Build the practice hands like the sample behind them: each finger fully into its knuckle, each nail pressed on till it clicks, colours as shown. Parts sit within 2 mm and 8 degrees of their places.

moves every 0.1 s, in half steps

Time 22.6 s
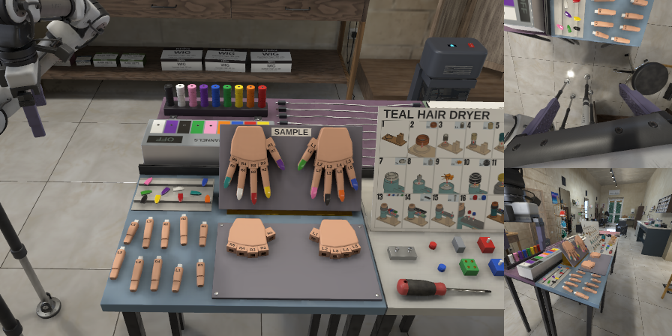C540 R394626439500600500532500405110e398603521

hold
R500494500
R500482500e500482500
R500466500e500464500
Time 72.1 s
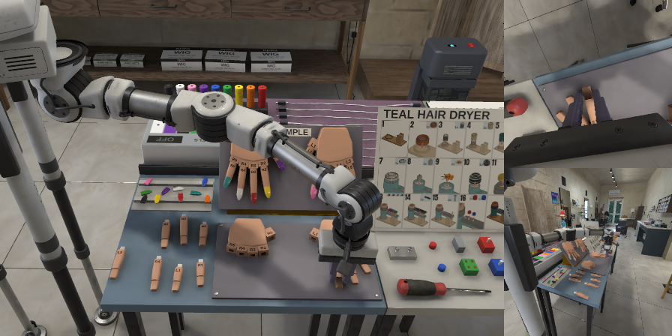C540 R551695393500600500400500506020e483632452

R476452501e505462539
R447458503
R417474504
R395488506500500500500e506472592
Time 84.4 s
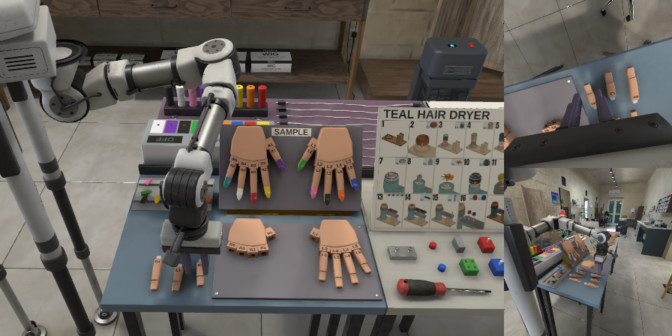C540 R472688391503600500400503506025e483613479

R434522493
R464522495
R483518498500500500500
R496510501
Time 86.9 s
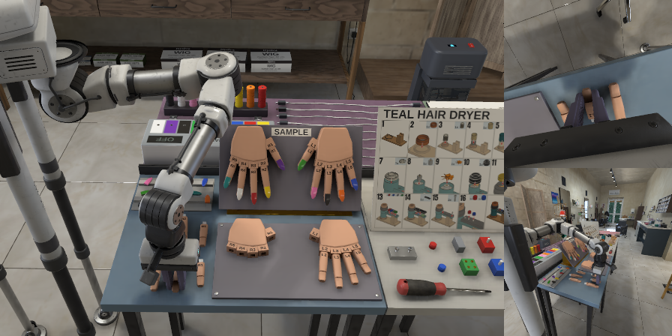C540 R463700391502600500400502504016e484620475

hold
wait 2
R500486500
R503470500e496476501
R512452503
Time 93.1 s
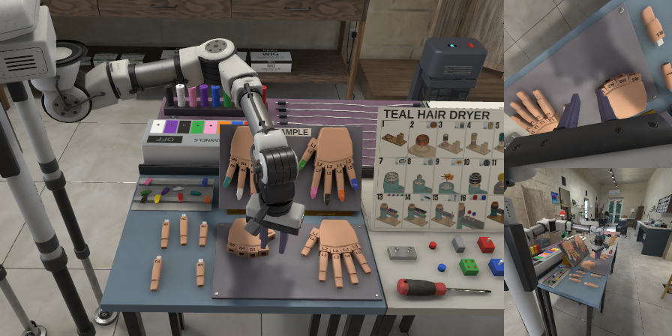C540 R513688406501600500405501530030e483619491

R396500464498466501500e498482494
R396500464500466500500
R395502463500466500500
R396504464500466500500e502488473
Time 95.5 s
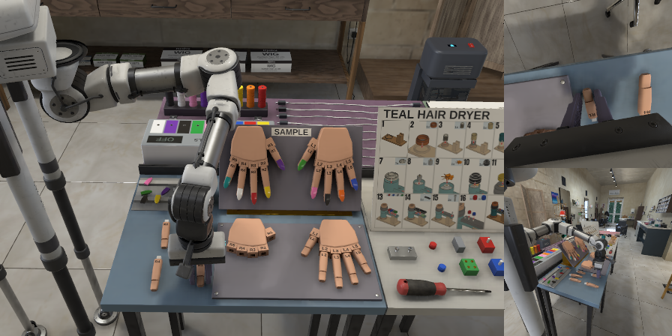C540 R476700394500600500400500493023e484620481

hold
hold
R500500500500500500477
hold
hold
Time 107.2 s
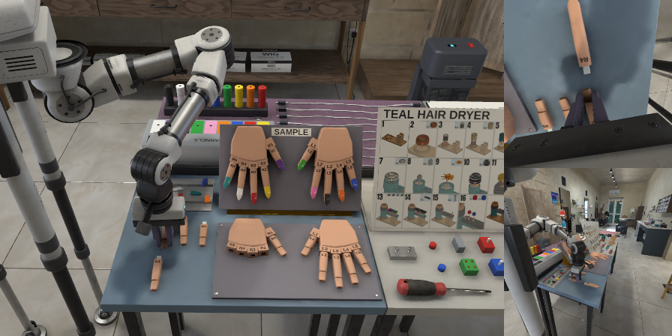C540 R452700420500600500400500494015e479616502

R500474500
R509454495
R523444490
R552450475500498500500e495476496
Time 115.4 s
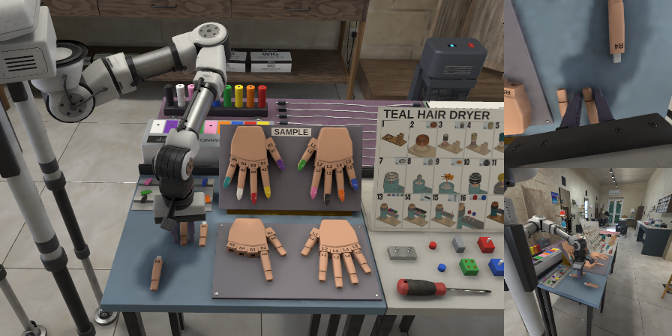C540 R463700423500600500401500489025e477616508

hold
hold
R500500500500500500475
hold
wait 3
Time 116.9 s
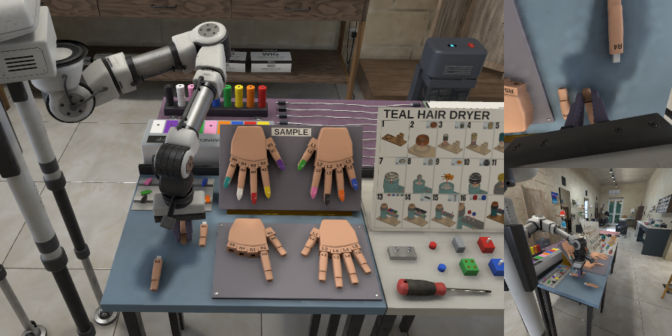C540 R463698423500600500401500489015e477615509

R516444485
R540450464500502500500
R563468444500504500500
R578484431500504500500e522504440
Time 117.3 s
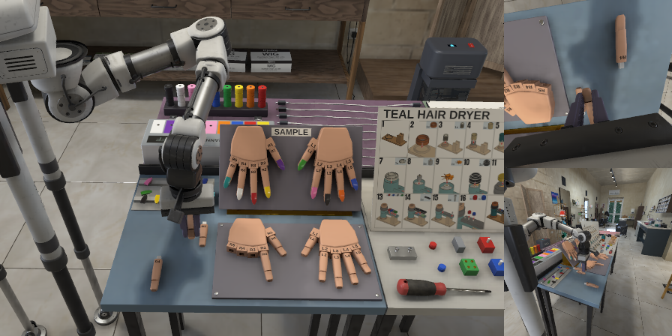C540 R471688416500600500400500490015e478612504

R583494428500504500500e523508432
R586498428500506500500e521512430
R587502427499506498500e520520428
R587504427499506498500e517520424
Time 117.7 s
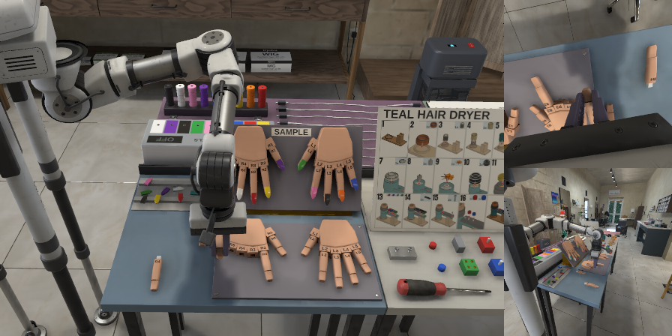C540 R488687401500600500400500494015e482614490

R583506428e514522423
R573514438500504497500e510524429
R557526450e507528444
R535540473499502498500e504524466
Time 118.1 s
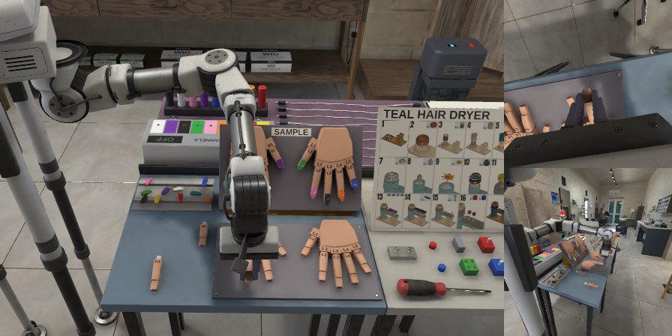C540 R503690388500600500400500497015e484619475

R514544492
R502536503
R499520506
R499508506
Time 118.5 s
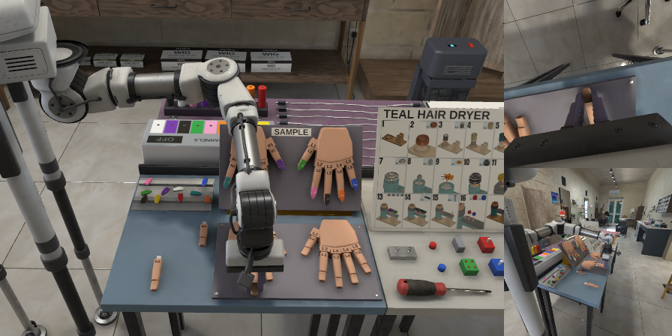C540 R505697388501600499400500497015e485623474

R500504503
hold
hold
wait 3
R500500503
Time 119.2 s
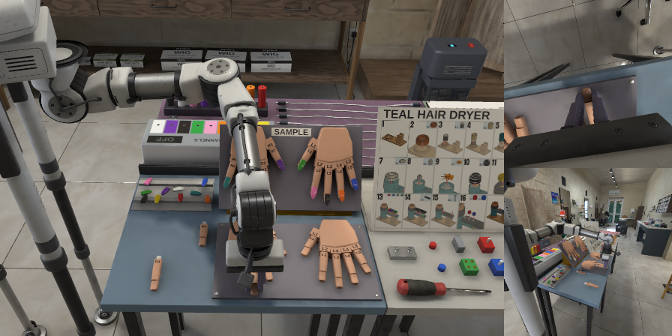C540 R505698388501600499400501497015e485623475

R499504506500502500500
R499504508
R497504510501502502500
R499500511
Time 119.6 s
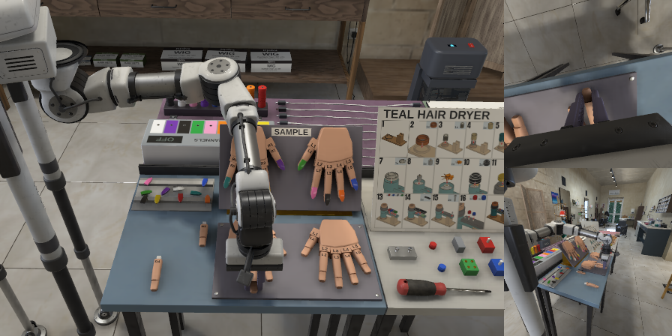C540 R505698390500600500400500498015e485623476

R500500510
R500500510
R500500510
R500500510
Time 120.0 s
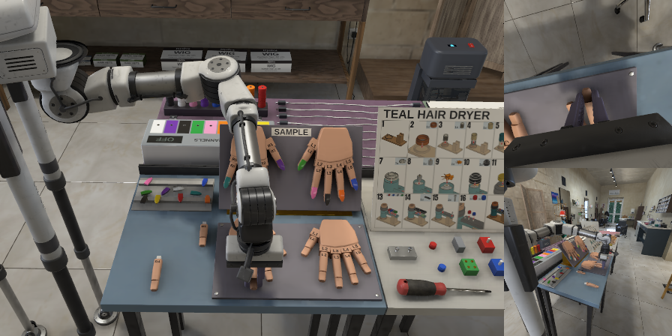C540 R505698392500600500400500498015e485623478

R500500510
R499500508
R501500507
R499500506
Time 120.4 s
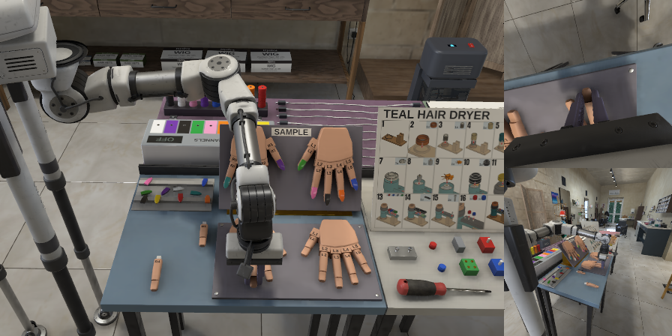C540 R505698393500600499400500499015e485623479

hold
hold
R500500503502500499510
R500500503502500499505
hold
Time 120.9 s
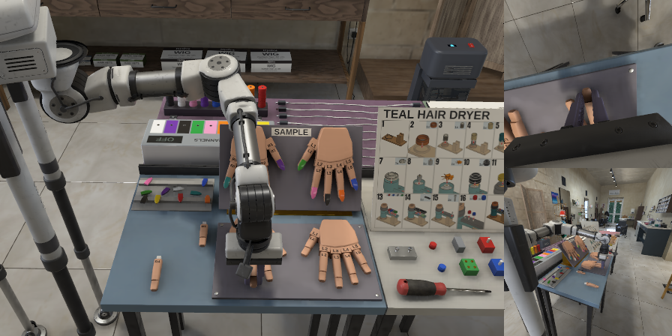C540 R505698393501600499400501499016e485623480

R500500503
R500500500
hold
hold
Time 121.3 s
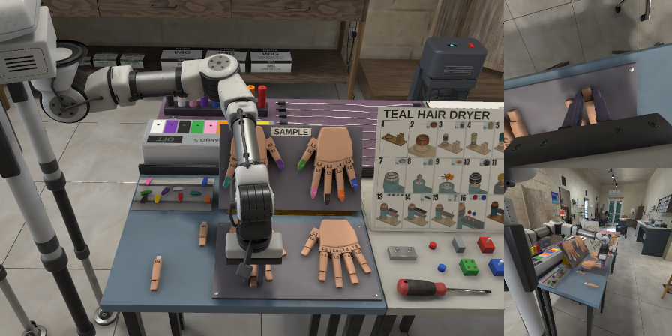C540 R505698393501600500400501499020e485623480

hold
R500488500
R497474500500500500505
R489458499e497474502
R474452500e495466506
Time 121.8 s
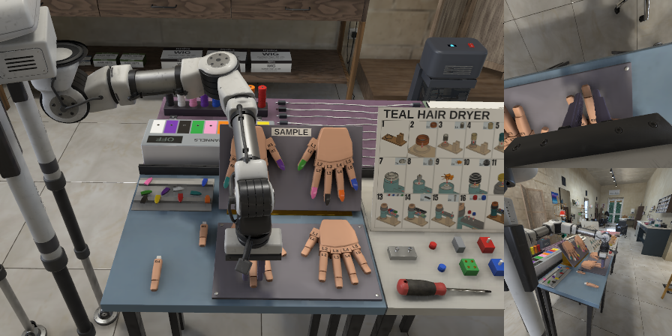C540 R504694393501600500400501499020e484621480

R443460499e495468509
R414476496e495474509
R395488496e495478504
R391496496e497486500
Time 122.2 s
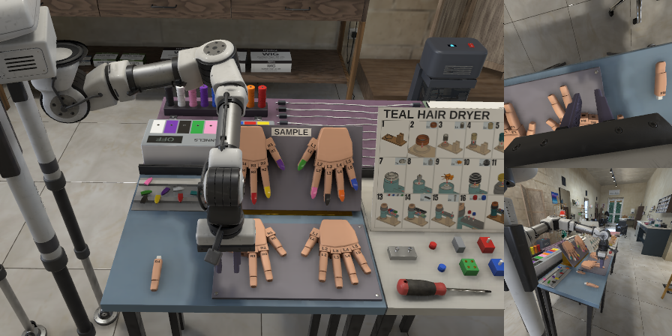C540 R488688393501600500400501499025e483615481

R388500496e498488491
R387502495e499490483
R388504496e499490476
R394506497e499494470
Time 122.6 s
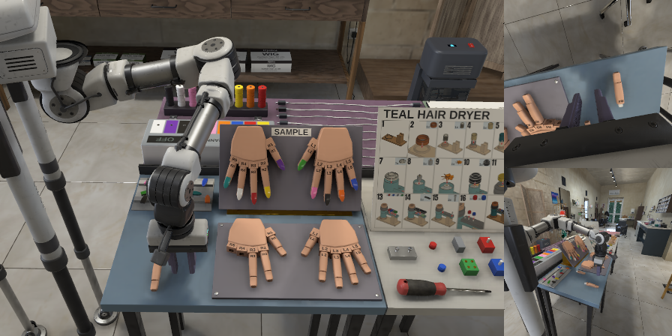C540 R465688392501600500400501499025e483612478

R415514498501498502500e502500473
R439522497e503506475
R466524499
R486516498
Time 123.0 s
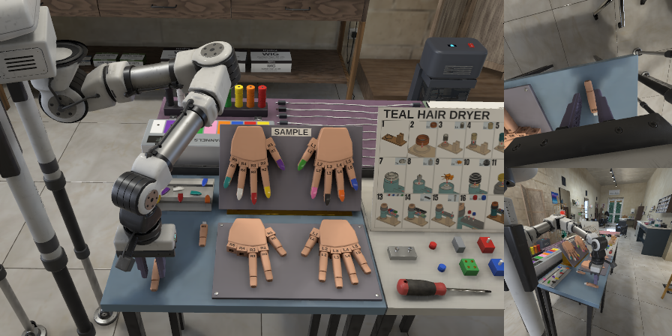C540 R451692391500600500400500498025e483613473

R497508500
R500504500
hold
hold
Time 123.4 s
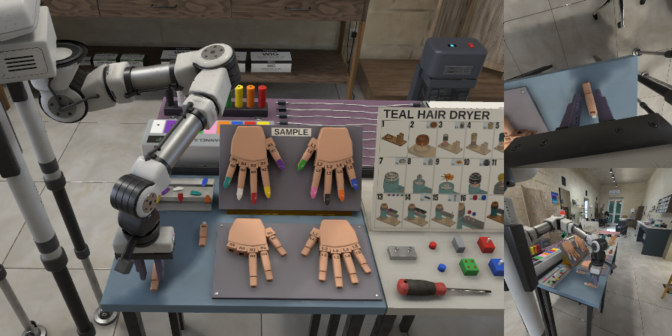C540 R451693391500600500400500498025e483614472

hold
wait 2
R502508499
R503516500
R503524500
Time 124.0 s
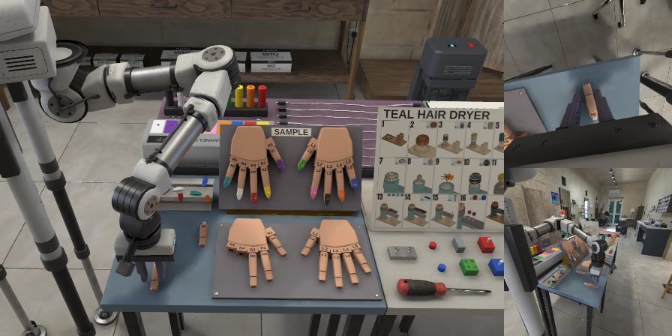C540 R451695391500600500400500498025e484615472

R502528499
R500526500
R500520500
R500512500
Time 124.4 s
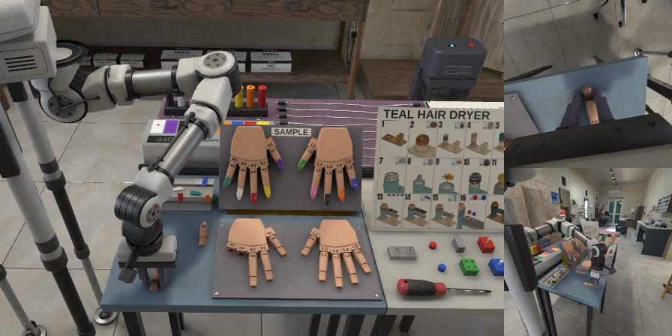C540 R452700391500600500400500498025e484618472

R500508500
hold
hold
R500500500499500498475
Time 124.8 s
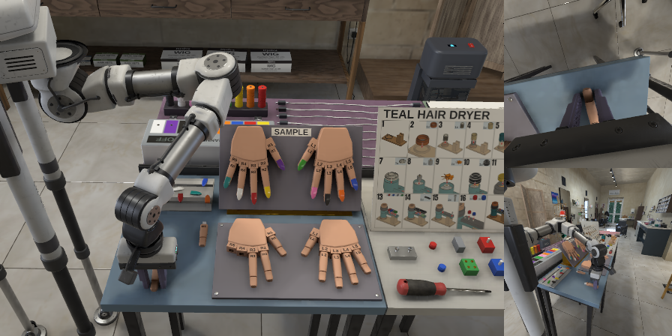C540 R452700391500600500400500498025e484618472

hold
hold
hold
hold
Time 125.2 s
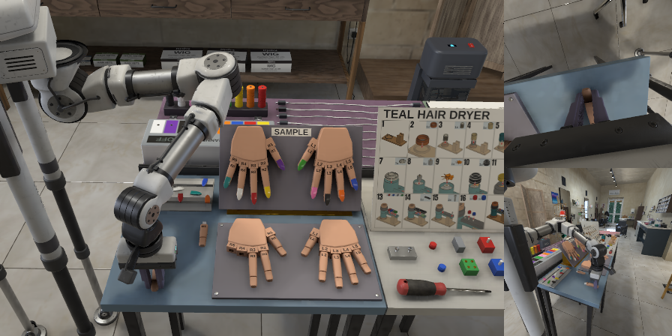C540 R452700391501600500400501498016e484618472

hold
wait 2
R500486500e497486500
R502472499e498480507
R510454500e495474509
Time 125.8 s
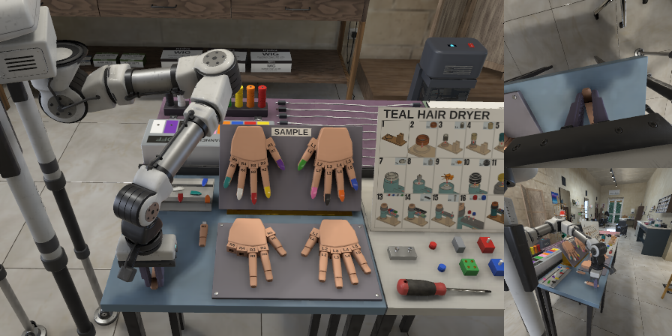C540 R452698391501600500400501498015e484616472

R523446500501502502500e496474521
R554450498501506502500e496480524
R583466496500508500500e498494527
R606484496500510500500e501504527
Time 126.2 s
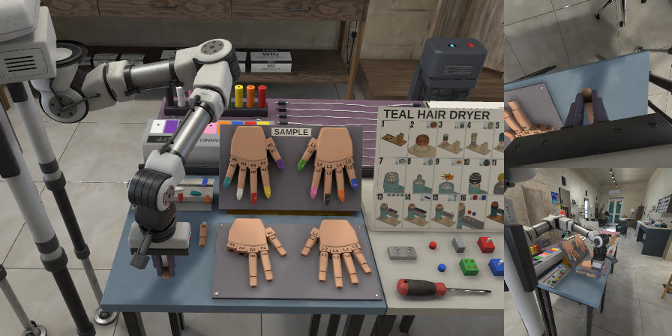C540 R462688391500600500400500501015e483612477

R612496497500512500500e502512519
R614502497500512500500e503514510
R610506495500510500500e504520502
R596514496500508500500e504518495
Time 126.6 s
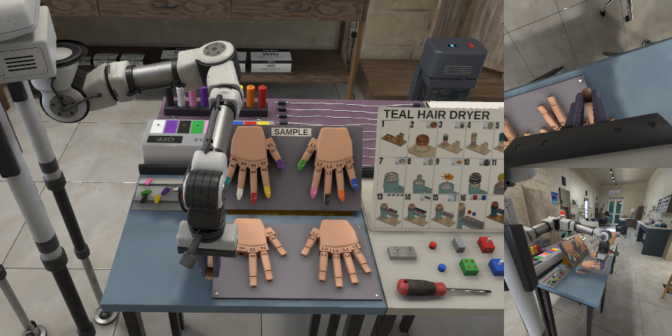C540 R485688390500600500400500509015e484616479

R576526497499508498500
R544538498
R517544502
R502534503
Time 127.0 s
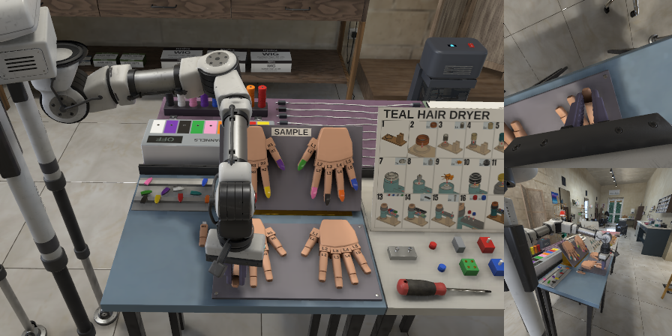C540 R495695390500600500401500513015e484621478

R499520506
R501508504
hold
hold
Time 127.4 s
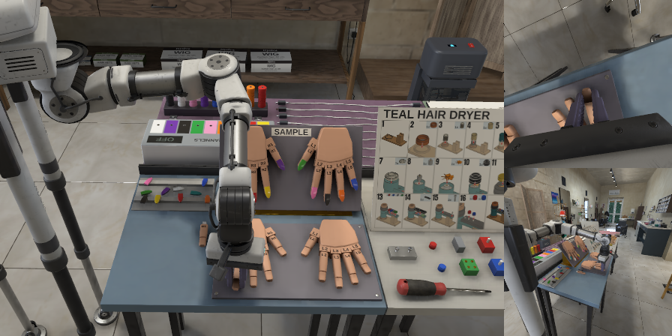C540 R496698391500600499401500512015e485622479

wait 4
R500502503
R499504506501504502500
R499506508
R500504510
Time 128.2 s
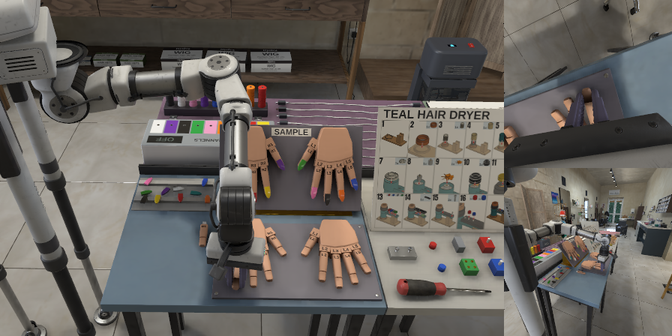C540 R495698392500600500401500514015e485623479

R500502510
R500500510
R500500510
R501500512
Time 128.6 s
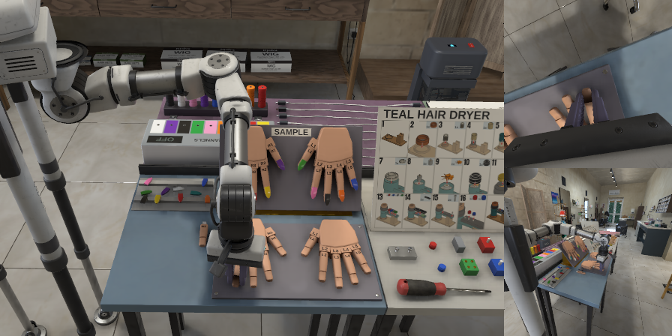C540 R496698393500600500401500515015e485623481

R501500512e499494508
R501500512e499494508
R502500509e499496508
R501500507e499500506
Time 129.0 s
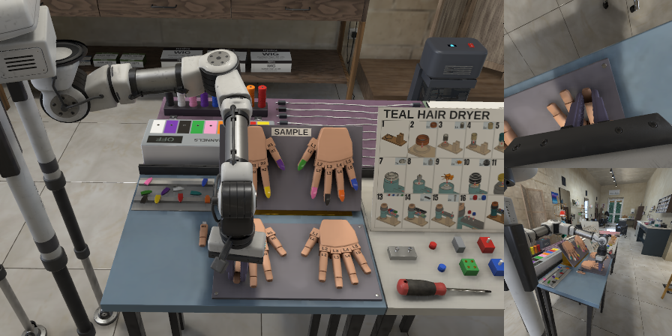C540 R496698396500600500401500514015e484622483

Re500500503
hold
hold
R500500503502500499510
R501500502502500499505
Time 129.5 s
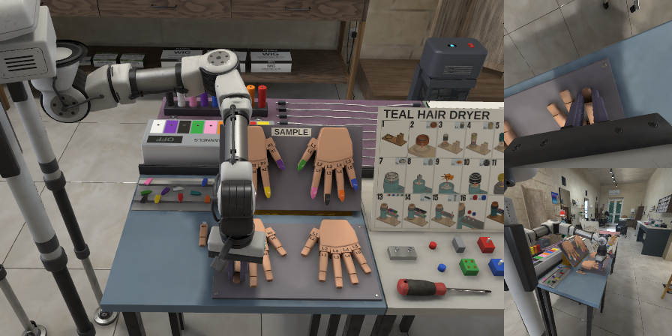C540 R496698396500600500401500515016e484622483

hold
R500500500
hold
hold
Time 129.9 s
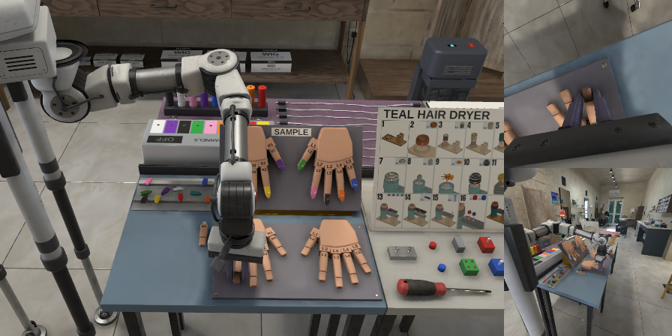C540 R496698396500600500401500514020e484622483

hold
hold
R500486500
R498472501500500500505
R491456512500498500500
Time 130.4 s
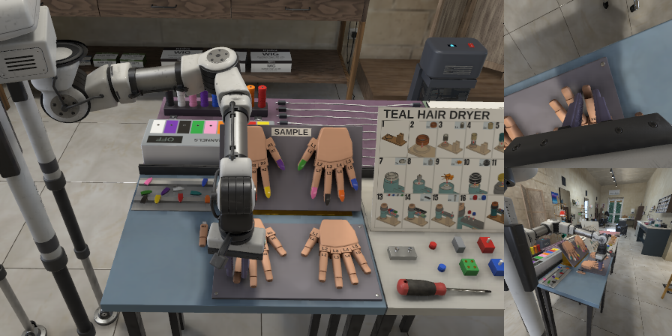C540 R496695396500600500401500514020e484621483

R481452525500496500500e491466527
R460462549500492500500e485462552
R440476572500488500500e479470574
R428492587500486500500e475478588
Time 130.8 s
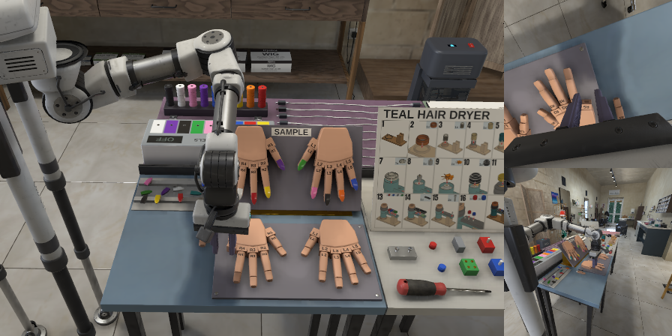C540 R486688407501600500400501508025e481614493

R431502587501486502500e472484585
R441516571500488503500e476494570
R455524553501492502500e483502549
R473524531e492508529
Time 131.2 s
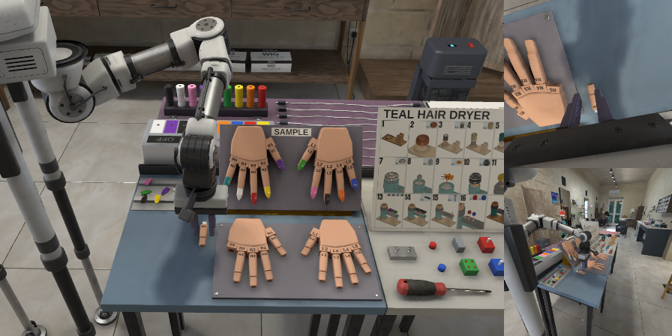C540 R475691421500600500400500501025e476612508

R490518513e499508511
Re500502503
R500504500
hold
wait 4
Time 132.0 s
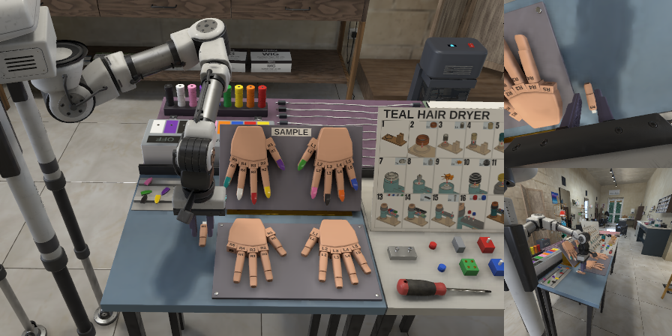C540 R475693421500600500400500501025e476613509

R498508501
R498518501500498500500
R498526501
R500528500
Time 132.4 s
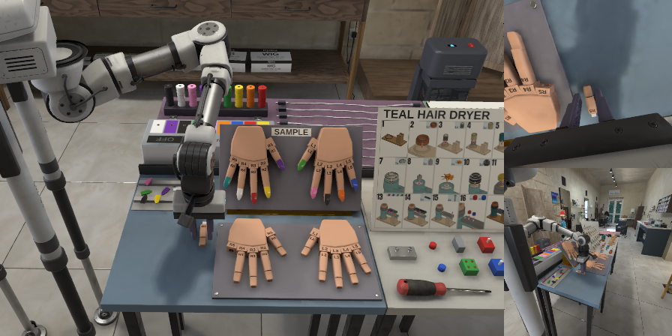C540 R475696422500600500400500500025e477615509

R498524501
R500518500
R500512500e501502502
R500508500e500496500
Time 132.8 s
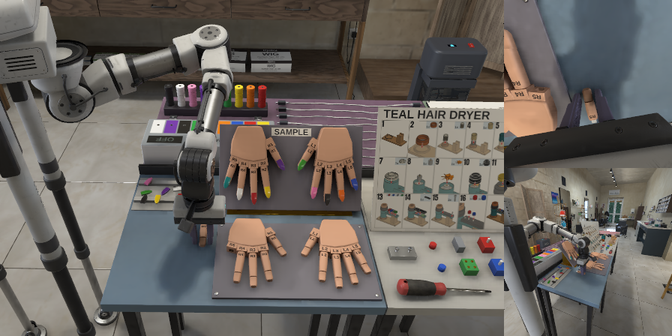C540 R475700422500600500400500500025e477617508

hold
R500502500
hold
R500500500500500500475
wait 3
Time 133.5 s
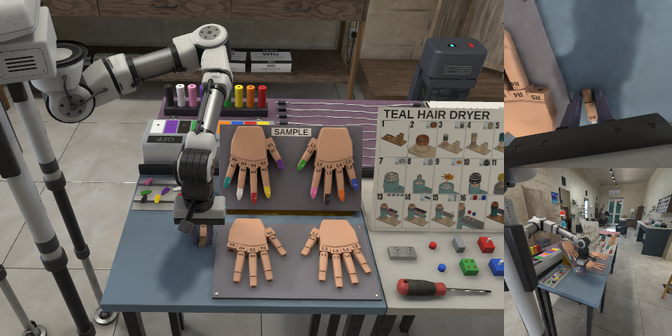C540 R474700422500600500400500500025e477617508

hold
hold
hold
hold
R500490500
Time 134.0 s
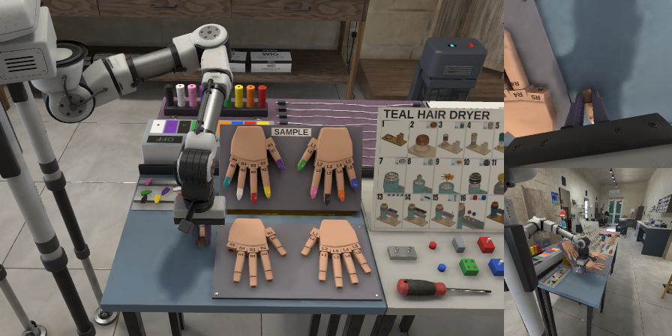C540 R474700422500600500400500500015e477617508

R502476499
R502456493500502500500
R508446484500506500500
R520450457500516500500e510482467
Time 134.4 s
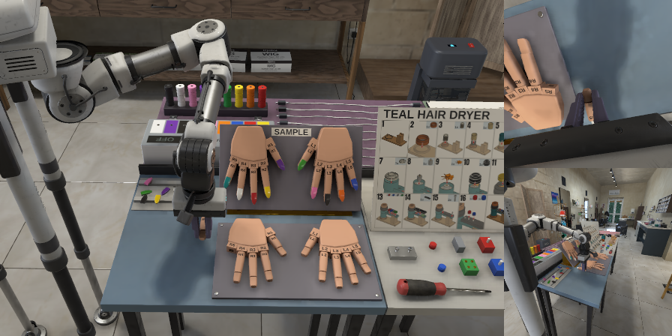C540 R476691420500600500400500503015e477614508

R531464433500526500500e520492438
R541484412500532500500e527504418
R543500408500532500500e526516413
R538516422500528500500e521522423
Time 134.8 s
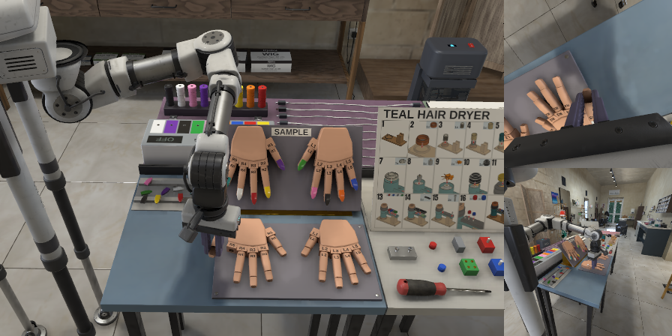C540 R484688402500600500403500524015e482614493

R529528442499520498500e514524443
R517538469499512498500e509526470
R505542491e506524488
R502534503e503518500
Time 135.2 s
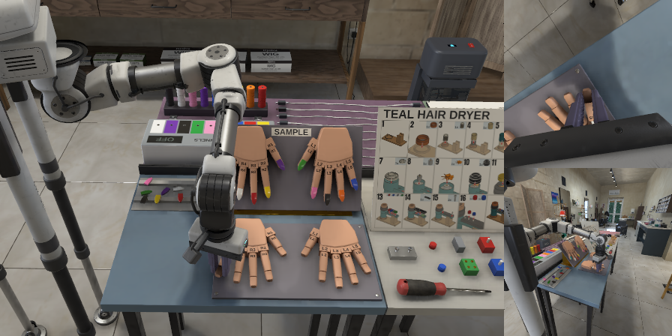C540 R487696397500600500405500532015e484619485

R502520506e501510504
R501508504e499500506
Re500500503
hold
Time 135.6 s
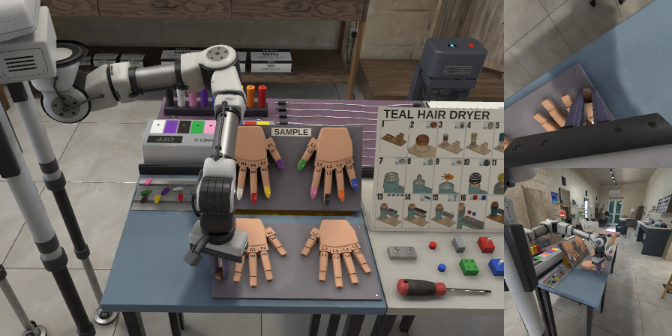C540 R487698397500600500405500531015e484620485

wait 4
R501500502
R502504506498498501500
R505504509
R503502510498498501500
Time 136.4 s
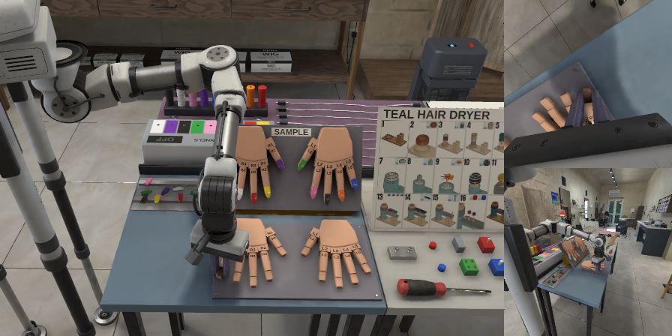C540 R487698398500600499405500531015e484621487

R503500510
R502502509
R505502509
R503502510
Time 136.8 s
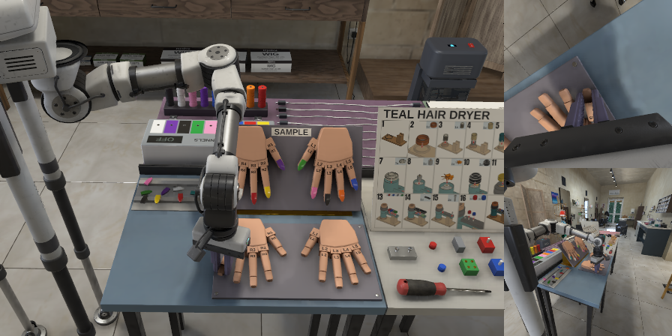C540 R488698400500600499405500530015e483621489

R503500510
R503500510
R505500509
R502500506
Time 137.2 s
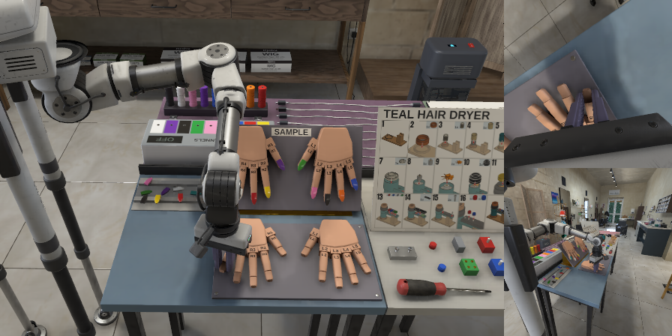C540 R488698402499600499405500530015e483621491

hold
hold
R502500503500500500510
R501500502500500500505
hold
